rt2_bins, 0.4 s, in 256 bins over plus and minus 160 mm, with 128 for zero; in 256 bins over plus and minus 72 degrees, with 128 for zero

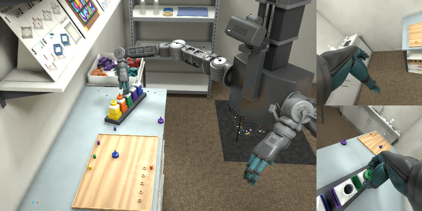R 330 -731 129, 2 0 -100, 47 88 1, 40, tips 15 19 125, 24 73 126, 6 75 126, -10 40 66. L 451 339 378, 1 0 -100, -100 0 -1, 96, tips 15 12 123, 21 -106 124, 4 -106 125, -13 -107 122. Base. Camera 1149 761 1103, -49 -69 -54, -81 58 0

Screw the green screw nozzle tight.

0 128 128 128 128 129 122 221 129 132 127 128 124 127 128 126 127 128 128 128 128 128 128 128 128 128 0 128 128 128 128 128 128 128 128 128 128 128 128 128 128 128
